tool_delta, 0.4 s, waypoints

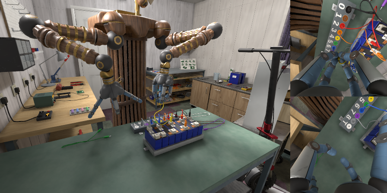R -160 345 738, 13 98 18, 36 12 -93, 24, tips 0 -22 163, 146 0 158, 0 22 162, -146 0 158. L 108 334 884, -8 99 -11, 100 9 4, 6, tips 0 12 179, 11 -1 180, 0 -13 180, -14 1 179. Base. Camera 529, 0 33 94, 100 -1 0

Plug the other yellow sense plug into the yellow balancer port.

R429484571485481523501t500500500m500500500r500500500 L517508564492515542494t500481488i470501479m500529480r529499481 B500500500
